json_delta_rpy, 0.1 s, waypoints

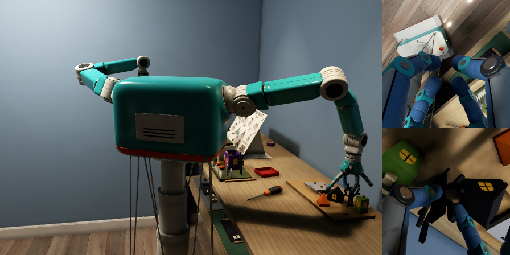R 181 -702 90, 1 0 -100, 88 48 1, 16, tips 0 -15 123, 96 0 108, 0 15 123, -96 0 108. L 381 304 358, -1 1 -100, 92 38 0, 20, tips 0 17 123, 17 0 123, 0 -17 123, -17 0 123. Base. Camera -1259 -485 658, 93 30 -23, 31 -95 0

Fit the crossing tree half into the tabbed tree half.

{"right": {"position": {"x": 0.2, "y": 0.0, "z": 0.3}, "grip": 0.04, "thumb": {"thumb_x": 0.0, "thumb_y": 5.0, "thumb_z": 0.0}, "index": {"index_x": -0.3, "index_y": 0.0, "index_z": 0.4}, "middle": {"middle_x": 0.0, "middle_y": -6.4, "middle_z": 0.2}, "ring": {"ring_x": 0.3, "ring_y": 0.0, "ring_z": 0.4}}, "left": {"position": {"x": -0.1, "y": 0.0, "z": 0.0}, "rotation": {"roll": 0.1, "pitch": -0.1, "yaw": 0.4}, "grip": 0.17, "index": {"index_x": -0.1, "index_y": 0.0, "index_z": 0.0}, "middle": {"middle_x": 0.0, "middle_y": -0.3, "middle_z": -0.6}, "ring": {"ring_x": -0.6, "ring_y": 0.0, "ring_z": -0.1}}, "base": {"forward": 0.8, "left": 0.0, "turn_left": 0.0}}
